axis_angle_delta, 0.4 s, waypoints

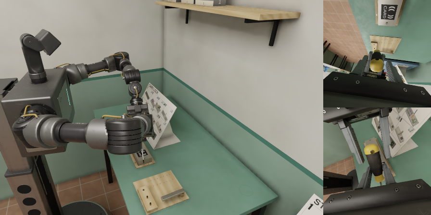R 472 -65 202, 0 71 -71, 100 0 0, 31. L 473 -36 232, 0 -66 -75, 100 0 0, 52. Base. Camera 369 -992 874, 20 86 -48, 98 -22 1

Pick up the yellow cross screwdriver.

right position: 0.0 0.0 0.0; gripper: 0.0
left position: 0.0 0.0 0.0; gripper: 1.2
base: 0.0 0.0 0.0
